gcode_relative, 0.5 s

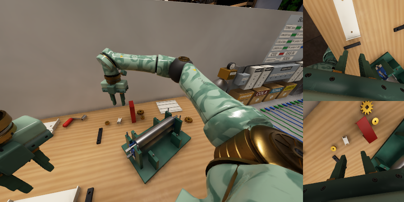R 597 -266 160, -1 -1 -100, -81 -59 2, 38. L 417 37 209, 0 1 -100, 41 -91 -1, 29. Base. Head -47 34. Camera 176 -64 461, 57 -61 -55, -73 -68 0

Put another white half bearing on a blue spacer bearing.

T1 G91 G1 X24.4 Y3.0 Z-80.5 A0.0 B0.3 C4.5 S37.5
